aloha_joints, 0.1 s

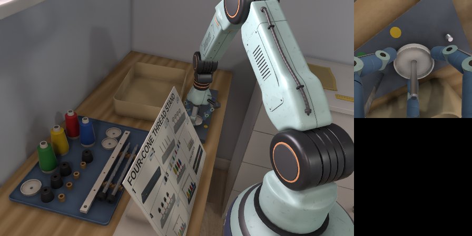R joints 58 48 97 8 32 -90, 262 -453 55, -1 -1 -100, 90 44 -1, 53, tips 0 -34 146, 31 18 146, -30 17 146. Torso joints 305. Base. Camera 185 462 751, 13 -78 -61, -96 -24 10
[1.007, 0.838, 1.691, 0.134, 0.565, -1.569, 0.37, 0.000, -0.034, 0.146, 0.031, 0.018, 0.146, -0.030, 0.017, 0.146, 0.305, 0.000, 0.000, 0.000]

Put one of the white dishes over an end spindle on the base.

[1.005, 0.864, 1.686, 0.139, 0.540, -1.573, 0.27, 0.000, -0.026, 0.144, 0.022, 0.012, 0.144, -0.021, 0.012, 0.144, 0.305, 0.000, 0.000, 0.000]
